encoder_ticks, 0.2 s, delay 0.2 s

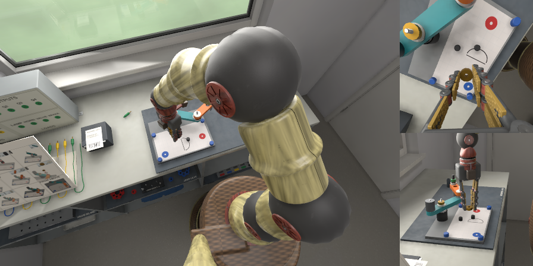R joints -35 3 35 105 1 36 -98, 411 267 119, -1 0 -100, -74 -67 1, 27. Torso joints 255. Camera 37 188 875, 44 -5 -90, -10 -99 0
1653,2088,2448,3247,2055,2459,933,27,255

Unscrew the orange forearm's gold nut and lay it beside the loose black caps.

1652,2149,2495,3229,2050,2366,938,17,255
